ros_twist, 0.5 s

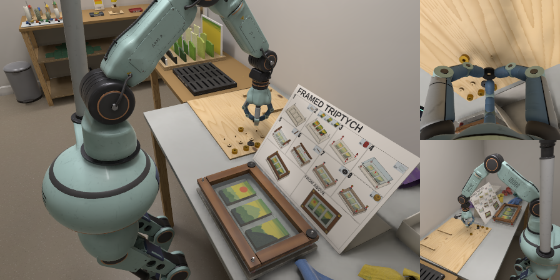R 500 57 863, 0 0 -100, 42 -91 1, 20, tips 0 -20 132, 15 9 132, -15 8 132. Base. Camera -69 -740 1478, 34 73 -59, 91 -42 -1

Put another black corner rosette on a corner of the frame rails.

twist: {linear: {x: -0.195, y: -0.132, z: 0.037}, angular: {x: 0.00, y: 0.00, z: 0.00}}
gripper: {position: 0.005}
thumb: {thumb_x: 0.000, thumb_y: 0.000, thumb_z: 0.000}
index: {index_x: 0.000, index_y: 0.000, index_z: 0.000}
middle: {middle_x: 0.000, middle_y: 0.000, middle_z: 0.000}
cmd_vel: {linear: {x: 0.000, y: 0.000}, angular: {z: 0.000}}
